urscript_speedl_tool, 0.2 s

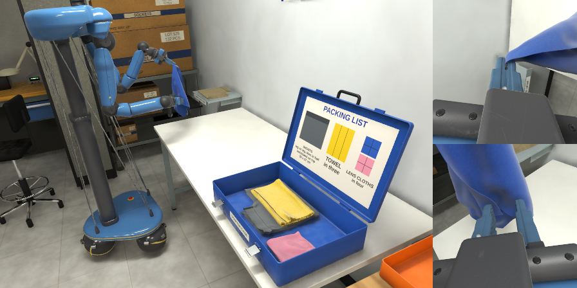R -297 602 1978, 28 27 92, 96 -8 -26, 30. L -319 368 2073, 81 57 14, -57 82 -9, 2. Base. Camera 850, -3 43 90, 100 7 0

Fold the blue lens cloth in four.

speedl(in_tool([0.000, 0.000, 0.000, 0.00, 0.00, 0.00]), a=5) # right
rq_move(173) # right
speedl(in_tool([0.000, 0.000, 0.000, 0.00, 0.00, 0.00]), a=5) # left
rq_move(246) # left
set_base([0.000, 0.000, 0.00])
